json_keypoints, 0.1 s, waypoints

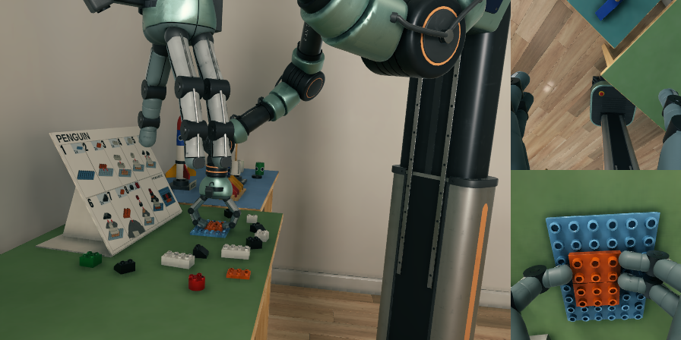R 218 -444 9, 0 0 -100, 78 -62 0, 41, tips 0 -30 128, 12 28 129, -12 28 129. L 593 190 314, 0 0 -100, 0 -100 0, 126, tips 0 75 145, 12 -74 147, -12 -74 147. Base. Camera 739 558 349, -53 -83 -15, -84 53 6
{"right": {"points": [218.1, -443.8, 129.0, 194.4, -425.0, 8.9, 242.4, -463.0, 9.0], "thumb": [0.0, -30.2, 128.2], "index": [11.5, 28.1, 129.5], "middle": [-11.5, 28.0, 129.5]}, "left": {"points": [593.8, 189.6, 433.8, 593.5, 116.6, 313.8, 593.4, 262.7, 313.8], "thumb": [0.0, 75.1, 145.4], "index": [11.5, -74.1, 146.5], "middle": [-11.5, -74.1, 146.5]}, "base": [0.0, 0.0, 0.000]}

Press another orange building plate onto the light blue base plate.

{"right": {"points": [218.2, -444.0, 130.8, 193.4, -424.5, 10.6, 243.6, -464.4, 10.9], "thumb": [0.0, -32.2, 128.2], "index": [11.5, 30.1, 129.5], "middle": [-11.5, 30.0, 129.5]}, "left": {"points": [594.1, 189.6, 434.2, 593.9, 116.6, 314.1, 593.9, 262.7, 314.2]}, "base": [0.8, 0.1, 0.000]}
